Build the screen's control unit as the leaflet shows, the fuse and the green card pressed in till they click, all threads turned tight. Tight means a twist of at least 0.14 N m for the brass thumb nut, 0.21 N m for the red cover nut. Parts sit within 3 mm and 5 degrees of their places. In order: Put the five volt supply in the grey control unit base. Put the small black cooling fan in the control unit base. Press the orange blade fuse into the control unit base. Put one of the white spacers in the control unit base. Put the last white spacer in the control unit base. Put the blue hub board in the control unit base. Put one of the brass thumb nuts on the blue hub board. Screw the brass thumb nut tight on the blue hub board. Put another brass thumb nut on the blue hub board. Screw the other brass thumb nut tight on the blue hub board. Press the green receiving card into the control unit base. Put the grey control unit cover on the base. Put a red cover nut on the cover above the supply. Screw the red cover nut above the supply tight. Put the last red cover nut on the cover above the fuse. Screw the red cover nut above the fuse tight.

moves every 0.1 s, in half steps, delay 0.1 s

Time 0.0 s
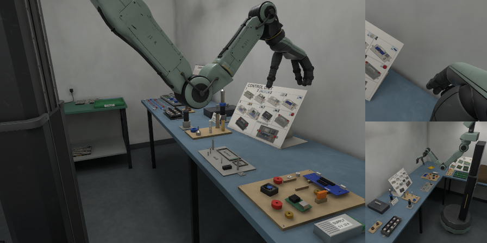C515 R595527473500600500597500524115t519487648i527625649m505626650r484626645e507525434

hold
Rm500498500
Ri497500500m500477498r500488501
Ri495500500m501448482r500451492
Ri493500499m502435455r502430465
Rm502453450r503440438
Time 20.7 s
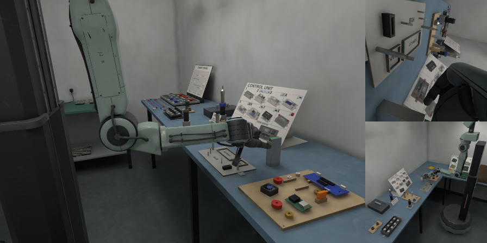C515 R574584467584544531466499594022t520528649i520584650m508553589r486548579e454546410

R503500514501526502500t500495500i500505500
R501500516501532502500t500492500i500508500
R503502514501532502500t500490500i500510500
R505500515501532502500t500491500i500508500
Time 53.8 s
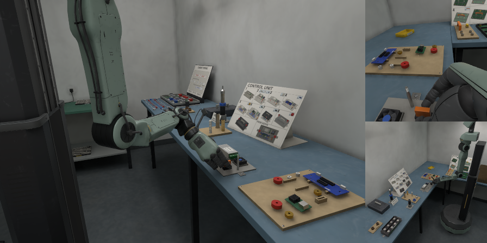C515 R538602464562576518521507402008t520538648i521575650m508554580r486549574e450546410

Ri500499500m499501504r500500504
R492492496m499500503r500500503
R477480493m500500503
R465472491m500500502
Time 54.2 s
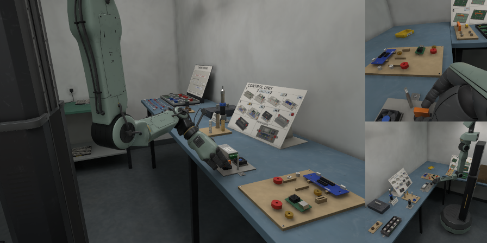C515 R536600464562576518520507402007t520538648i521575650m508553587r486548579e449546408

R460468488m500500502
R470474491
R486488496
Rm500499501
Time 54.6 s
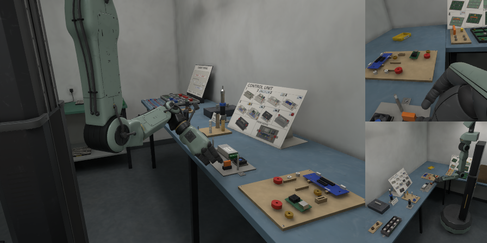C515 R530595462562576518521507402007t520538648i521575650m508553589r486548579e447546404

hold
hold
R504476499501498502500t499496500i499504500
R509452497499494504500
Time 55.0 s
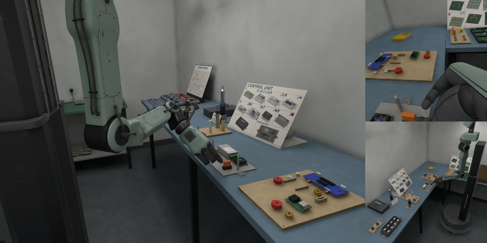C515 R530594462562576518521507402007t520538648i521575650m508552590r486548579e447546404

R534454488495482510500
R561468479492468513500
R570478476493460515500i500501500
R572488475491458516500
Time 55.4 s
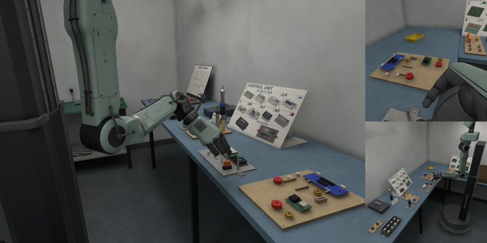C515 R540585459548583527541506409012t519534648i520578650m508552590r486548579e444546402

R573496477488460515500
R573502479487460513500
R575506478487458513500
R577508478485458512500
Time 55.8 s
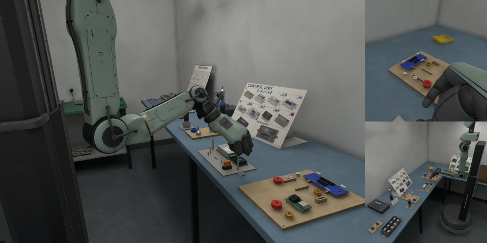C515 R556586454528591532567505426012t519534648i521579650m508552590r486548579e446546407

R579506479482458510500
R579508479480456509500
R581508478480454509500
R585508477479452507500
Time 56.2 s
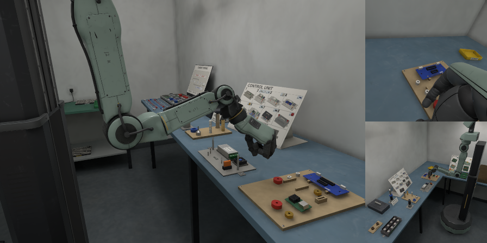C515 R570588450512596526585503448012t519534648i521579650m508552590r486548579e455546412

R587508476479452505500
R590510478476450504500
R593510476473448501500
R581510478477454500500
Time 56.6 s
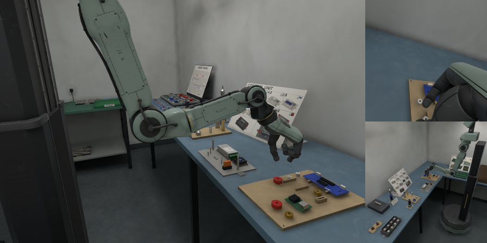C515 R591590443500600509599501487012t519534648i521579650m508552590r486548579e478542416

R562508485482464498500
R537504491490478497500
hold
hold
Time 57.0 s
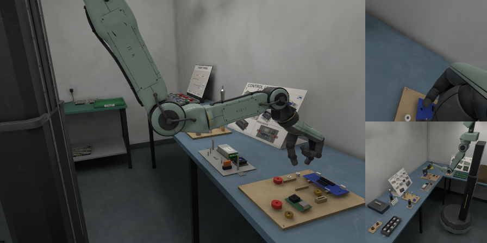C515 R600591440499600500600501505012t519534648i521579650m508552590r486548579e486539417

hold
hold
hold
R499520504498500501500
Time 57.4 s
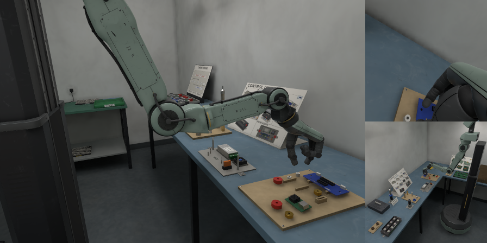C515 R600591440500600500600500505012t519534648i521579650m508552590r486548579e486539417

R498538507
R499544509
R501540508
R500534506
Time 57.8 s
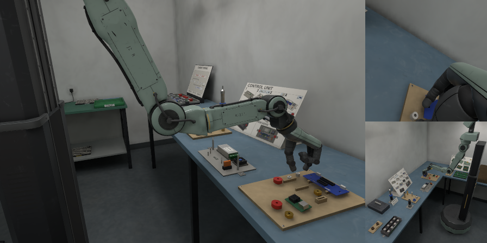C515 R600600442499600500600501505012t519534648i521579650m508552590r486548579e486539417

R499528504
R499516503
hold
hold
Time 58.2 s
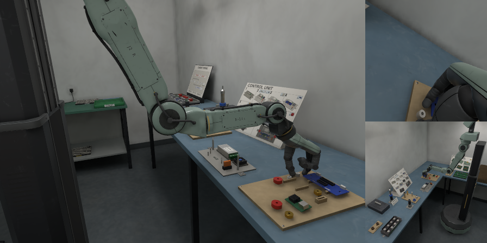C515 R600603443500600500600500505012t519534648i521578650m508552590r486548579e487539418

hold
Rt500502500i500498500
Rt500504500i500496500
hold
Rt500503500i500495500
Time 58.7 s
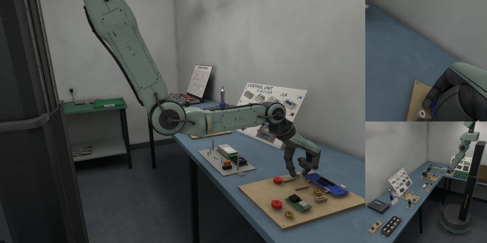C515 R600603443500600500600500505008t519537648i521576650m508552590r486548579e486539418

Rt500503500i500495500
Rt500503500i500495500
Rt500503501i501494500
Rt500503501i501494500
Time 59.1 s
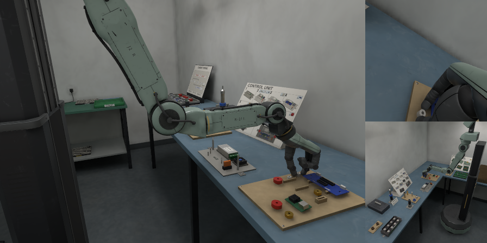C515 R600603443500600500600500505003t519540648i521573651m508552590r486548579e487539418

Rt500504500i501493499
Rt500503499i500496499
Rt501507497i501492497m500500498r500500499
Rt501512496i502488496m500500496r500500496
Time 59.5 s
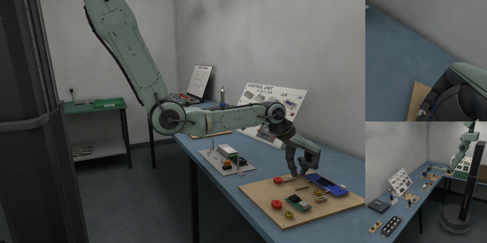C515 R600603443500600500600500505001t519541649i521570651m508552590r486548579e487539418

Rt502513496i503486495
Rm500500496r500500496
Rm500500496r500500497
Rm500500496r500500497
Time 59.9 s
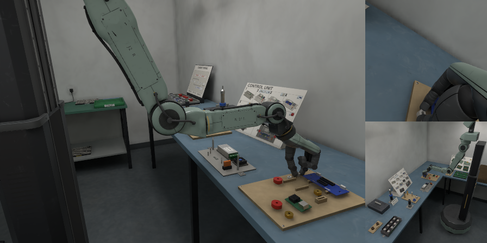C515 R600603443500600500600500505000t519542648i523569650m508552585r486548575e487539418

Ri501488496m500500496r500501497
R498494501
R498480501t503513496m500500496r500501497
R497464503
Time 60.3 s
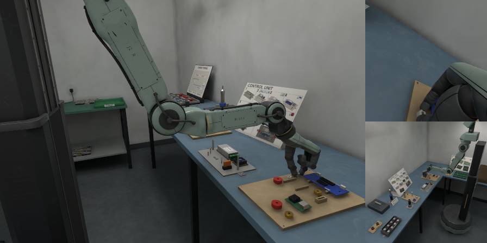C515 R600602443500600500600500505000t519542648i522569650m508552580r486549572e486539418

R488460508500502500500m500501497r500501497
R471464525500506500500
R446474546500510500500
R429486558499514498500m500501499r500502499
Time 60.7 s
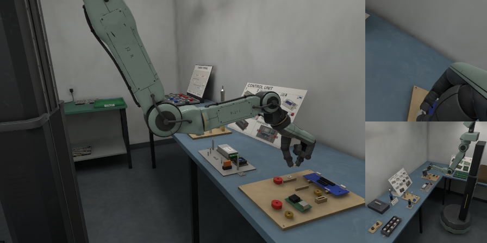C515 R595594447500600500600500502000t519542648i522569650m508553577r486550568e483540418

R422494563499516498500
R421498565500516500500
R422502567500516500500
R424504567498516501500
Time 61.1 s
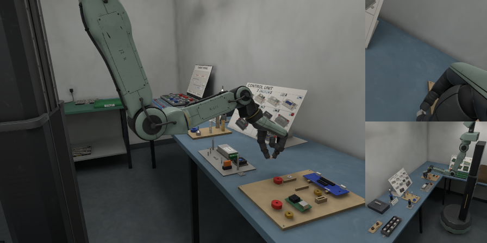C515 R578593461502600500599498490000t519542648i522569650m508554576r486552567e472543420

R422502567500516500500
R421502565501516502500
R421502565501516502500
R421504565498516501500t504512496
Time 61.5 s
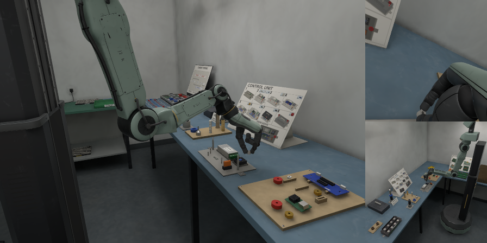C515 R561593475502600499597497477000t519542648i522569650m508554576r486552567e465545422

R422504567498516501500
R422502567501516502500
R422502567501516502500
R423504565498516501500
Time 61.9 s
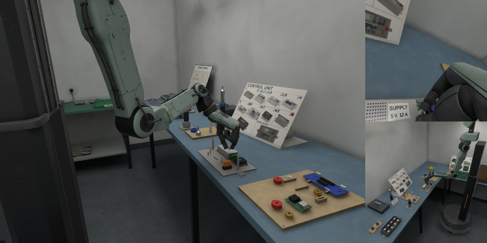C515 R544594489503600499594497465000t520542648i522569650m508554576r486552567e462544426

R427508563498514501500
R438512553501512502500
R457516536501508502500
R477514519501504502500
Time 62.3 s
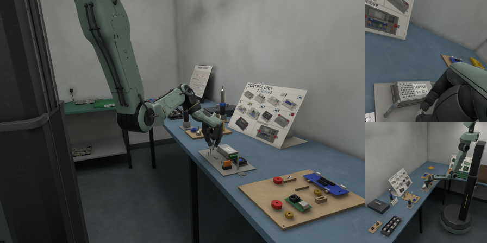C515 R529596502504600497589495456000t520542648i522569650m508554576r486552567e461542435

R492508507501502502500
hold
hold
hold
